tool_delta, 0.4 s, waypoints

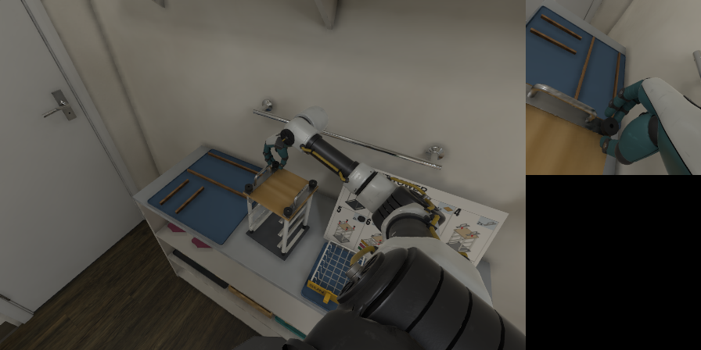R 42 531 624, 1 100 0, -71 1 71, 26, tips 14 27 124, 24 68 125, 7 67 125, -10 41 59, -21 40 53. Base. Head -43 43. Camera 786, 0 68 73, 100 0 0

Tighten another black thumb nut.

R499501500499500422492t501504500i500495500m500496500r500500507l500499506 B499500500 E501499
